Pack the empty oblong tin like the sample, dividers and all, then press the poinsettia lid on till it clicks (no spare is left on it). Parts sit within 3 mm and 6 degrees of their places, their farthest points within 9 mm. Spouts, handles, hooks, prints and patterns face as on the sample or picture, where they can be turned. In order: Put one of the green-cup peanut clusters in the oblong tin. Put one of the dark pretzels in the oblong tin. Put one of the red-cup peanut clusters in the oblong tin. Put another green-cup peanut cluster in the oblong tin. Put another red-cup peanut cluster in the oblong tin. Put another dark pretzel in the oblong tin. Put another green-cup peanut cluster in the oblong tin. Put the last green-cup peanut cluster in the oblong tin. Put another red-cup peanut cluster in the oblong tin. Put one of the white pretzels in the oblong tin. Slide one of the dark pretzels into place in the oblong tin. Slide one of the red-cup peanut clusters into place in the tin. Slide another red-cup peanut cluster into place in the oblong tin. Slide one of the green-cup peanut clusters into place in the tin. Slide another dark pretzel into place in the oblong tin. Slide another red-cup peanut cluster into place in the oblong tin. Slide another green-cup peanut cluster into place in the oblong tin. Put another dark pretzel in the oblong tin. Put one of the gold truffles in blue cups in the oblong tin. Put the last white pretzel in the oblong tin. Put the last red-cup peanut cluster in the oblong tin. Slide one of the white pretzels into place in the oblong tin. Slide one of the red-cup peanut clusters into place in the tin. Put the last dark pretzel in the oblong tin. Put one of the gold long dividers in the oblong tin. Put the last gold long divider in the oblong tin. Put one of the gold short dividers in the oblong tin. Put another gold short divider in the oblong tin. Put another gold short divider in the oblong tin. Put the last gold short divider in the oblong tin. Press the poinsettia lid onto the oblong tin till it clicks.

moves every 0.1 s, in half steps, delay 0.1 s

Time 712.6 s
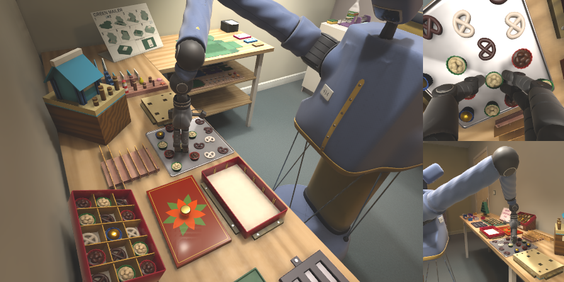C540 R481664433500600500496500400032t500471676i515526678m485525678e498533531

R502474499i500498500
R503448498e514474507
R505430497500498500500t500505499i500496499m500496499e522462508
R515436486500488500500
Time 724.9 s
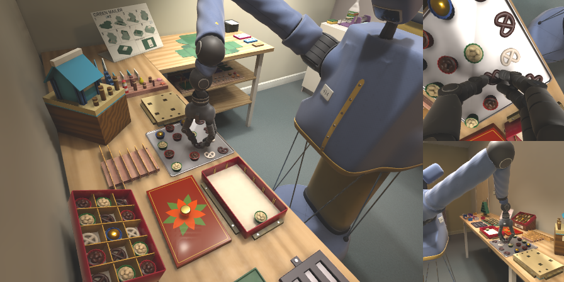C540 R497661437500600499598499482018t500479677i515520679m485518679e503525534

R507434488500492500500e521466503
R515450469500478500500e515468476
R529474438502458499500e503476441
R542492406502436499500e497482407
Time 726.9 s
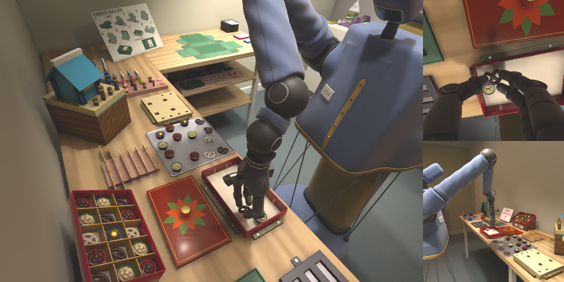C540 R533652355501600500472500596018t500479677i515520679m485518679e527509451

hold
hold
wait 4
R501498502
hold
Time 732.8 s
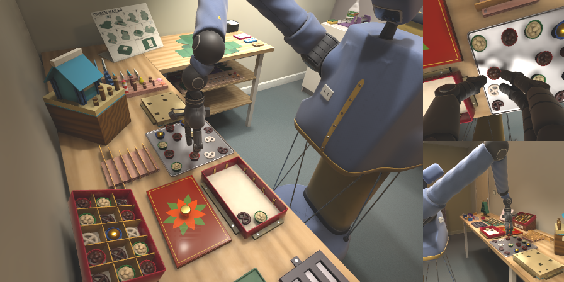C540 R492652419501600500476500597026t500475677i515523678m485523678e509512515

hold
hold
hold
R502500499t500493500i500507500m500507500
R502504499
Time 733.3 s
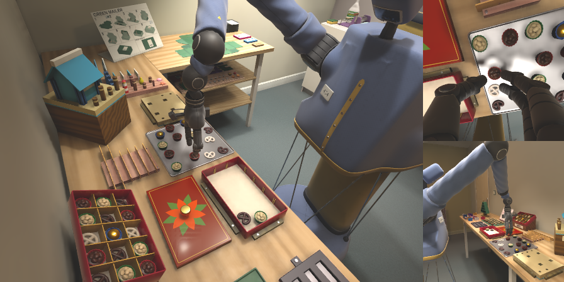C540 R492652419501600500476500597026t500475677i515523678m485523678e509512514

R502518499i500506500
R502532499
R502544499
R502544499e471542500
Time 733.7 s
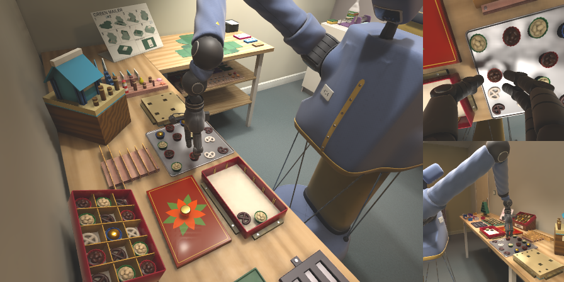C540 R492656419501600500476500597039t500468677i515530678m485530678e507515513

R503532501e469546508
R503516501e476538511
R503504498
R502500499500500500500
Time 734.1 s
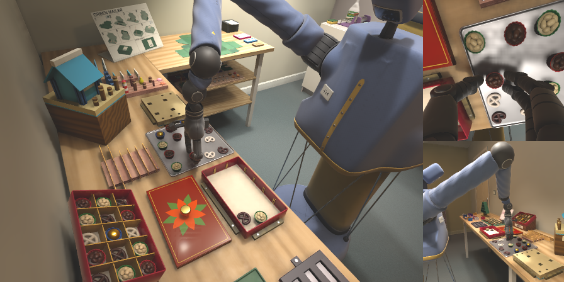C540 R492663419501600500476500597039t500468677i515530678m485530678e502522514

hold
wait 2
Rt500504500i500495500m500495500
Rt500505500m500494500
Rt500505500i500495500m500494500
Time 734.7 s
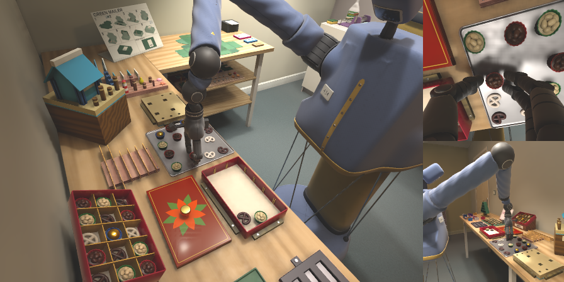C540 R492664419501600500476500597038t500469677i515529678m485529678e502523514

Rt500501500i500494500m500499500
Rt500501499i500499499m500498499
Rt500505499i500497499m500495499
Rt500508498i500497499m500494498
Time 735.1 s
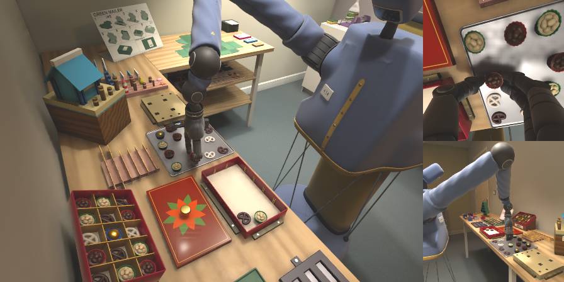C540 R492664419501600500476500597033t500471677i515525679m485526679e502523514

Rt500506498i500497499m500495498
R503496498
R503488498m500495499
R502476499
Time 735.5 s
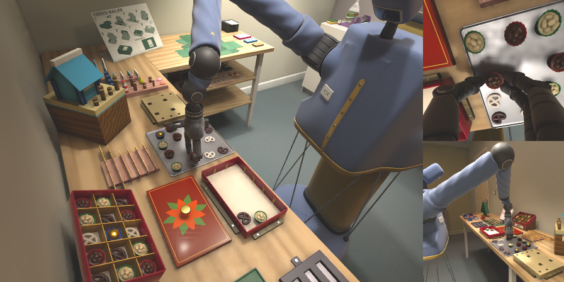C540 R492664419501600500476500597031t500472676i515525678m485525678e502523514

R502452499t500506499
R503434498
R510436489
R518456476i500496499
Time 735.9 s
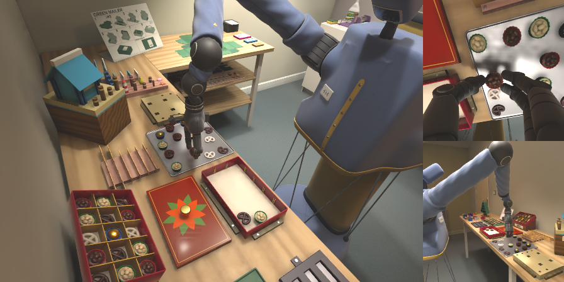C540 R492657419501600500476501597031t500472677i515525678m485526678e505519516

R534480445t500506498e506488453
R552496419e501498423
R563506402500502500500m500494498e497506407
R567506397e498510404
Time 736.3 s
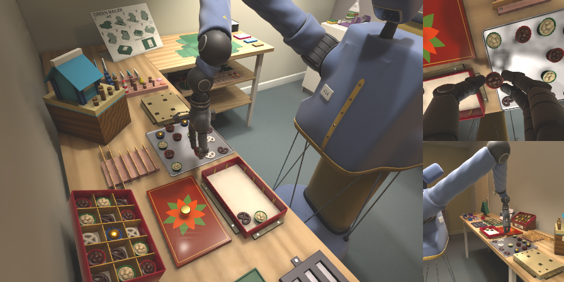C540 R498650409501600500476500597031t500472677i515525678m485526679e507515507

R566506403500502500500t500507498e502512406
R561506413e505512416
R542504440
R523500466
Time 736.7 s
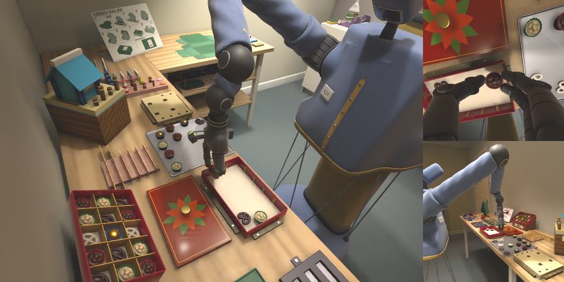C540 R511652389501600501477500597031t500472677i515525678m485525678e508517487

R510498486
R504498495
hold
hold
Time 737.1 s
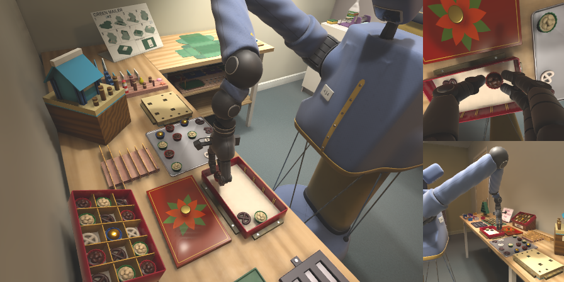C540 R514652385501600500477500597031t500472677i515525678m485525678e508517483

hold
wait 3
R503500498500498500500
R503504498500496500500
R503518498500496500500
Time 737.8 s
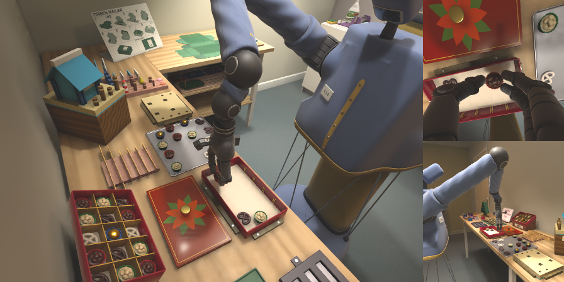C540 R514652384501600500476500597031t500472677i515525678m485525678e508517483

R503532498500496500500
R503544498
R502544499
R502532499
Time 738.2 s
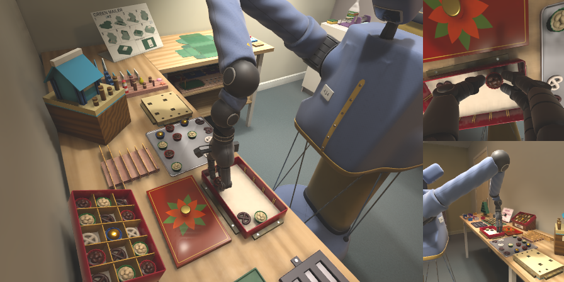C540 R514658384502600500474500597031t500472677i515525678m485525678e506521481

R503518501
hold
hold
hold
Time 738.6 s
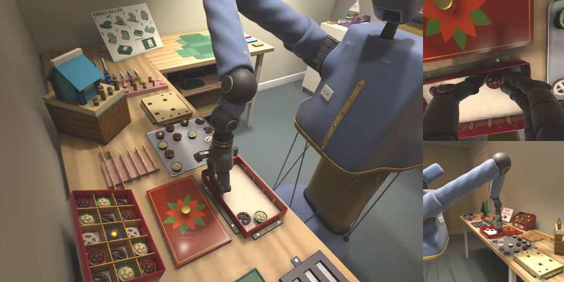C540 R514664384501600500474500597031t500472677i515525678m485525678e504524480

Rt500504499i500498499m500497499
Rt500499500i500499500m500499500
Rt500498500i500502500m500501500
Rt500497500i500503500m500503500
Ri500503500
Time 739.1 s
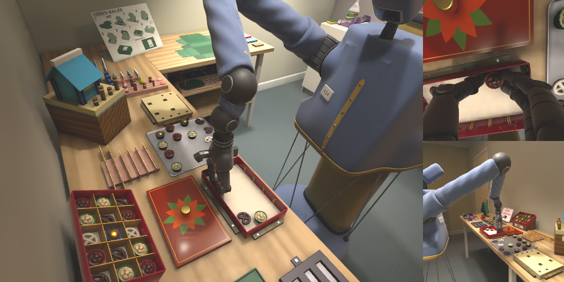C540 R514663384501600500474500597033t500470677i515525678m485526678e504524480

hold
Ri500502500m500502500
Ri500501500m500501500
R503486498
R503468498
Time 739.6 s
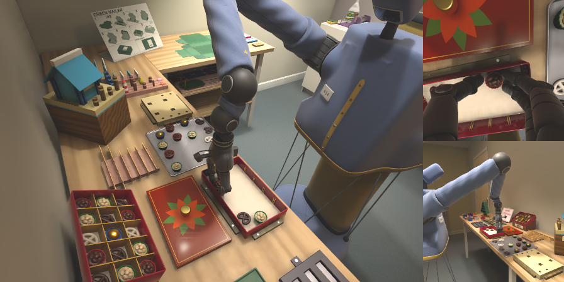C540 R514663384501600500474500597038t500469677i515529678m485529678e504524480

R502450499e515470512
R503436501
R497440514500506500500
R488462536500518500500
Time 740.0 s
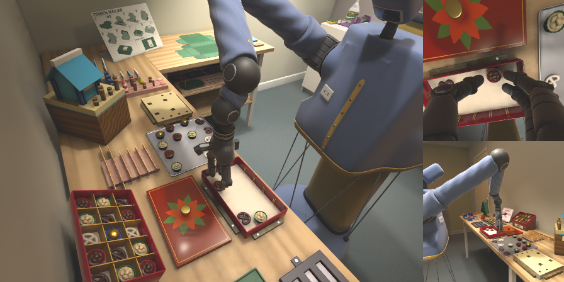C540 R514656384501600500474500597038t500469677i515529678m485529678e507518483

R475484564500530500500t500501500
R463498590500542500500e485508591
R459502607500550500500e484512605
R458502612502552499500e486516611
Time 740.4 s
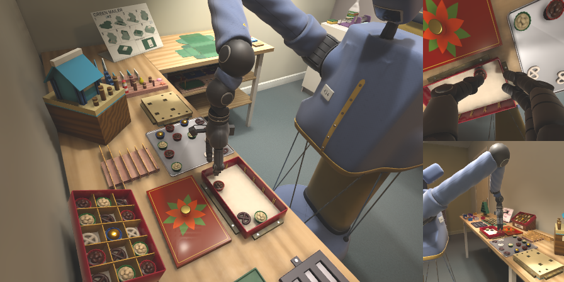C540 R509650397501600499494501600038t500469677i515529678m485529678e506517497

R457502614502552499500e489518612
R455504612503552501500e493520611
R457504614503552501500e499522610
R457504614503552501500e505524611
